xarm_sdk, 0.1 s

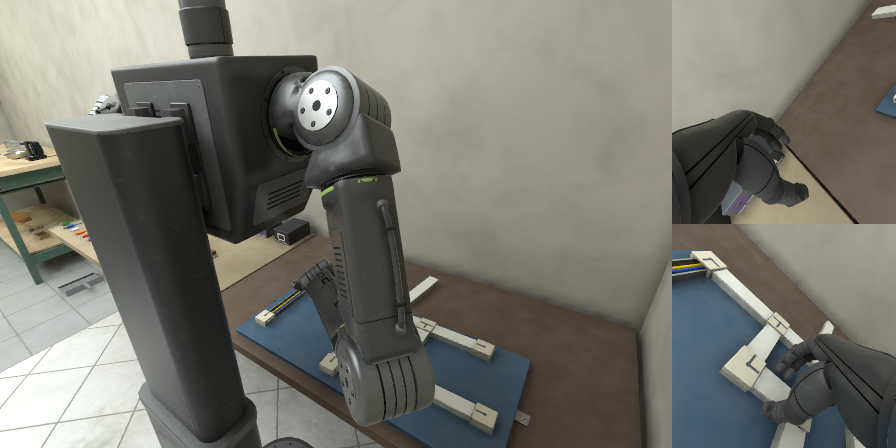R 240 -72 24, -1 1 -100, 100 0 -1, 36, tips 14 14 105, 21 62 106, 6 62 105, -9 36 48, -19 34 44. L 359 320 141, 0 0 -100, -97 26 0, 50, tips 13 -8 104, 20 -70 105, 6 -70 105, -8 -34 55, -18 -33 50. Base. Camera -282 -465 580, 72 56 -42, 60 -80 -5
right.set_servo_cartesian([239.9, -72.3, 24.0, -179.5, -0.8, 90.2])
right.set_gripper_position(377)
right.move_thumb(13.6, 13.8, 104.8)
right.move_index(20.9, 62.2, 105.6)
right.move_middle(6.1, 62.0, 105.3)
right.move_ring(-8.6, 35.6, 47.7)
right.move_little(-18.6, 34.5, 43.8)
left.set_servo_cartesian([358.7, 320.3, 141.3, -180.0, 0.0, -104.9])
left.set_gripper_position(527)
left.move_thumb(12.6, -7.6, 104.4)
left.move_index(20.1, -70.0, 104.9)
left.move_middle(5.5, -70.2, 104.8)
left.move_ring(-8.1, -33.7, 55.2)
left.move_little(-18.1, -33.1, 50.1)
base.move(0.0, 0.0, 0.0)

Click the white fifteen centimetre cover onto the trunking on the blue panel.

right.set_servo_cartesian([264.4, -80.9, 44.3, -179.5, -0.8, 99.0])
right.set_gripper_position(542)
right.move_thumb(12.9, 6.8, 104.7)
right.move_index(20.0, 71.6, 105.6)
right.move_middle(5.6, 71.0, 105.3)
right.move_ring(-8.6, 33.7, 52.2)
right.move_little(-18.0, 33.8, 46.6)
left.set_servo_cartesian([358.4, 320.6, 141.0, -180.0, 0.0, -104.9])
left.set_gripper_position(533)
left.move_thumb(12.7, -7.8, 104.4)
left.move_index(20.1, -70.2, 104.9)
left.move_middle(5.5, -70.6, 104.7)
left.move_ring(-8.1, -33.8, 55.3)
left.move_little(-18.0, -33.1, 50.2)
base.move(-0.1, 0.0, 0.0)
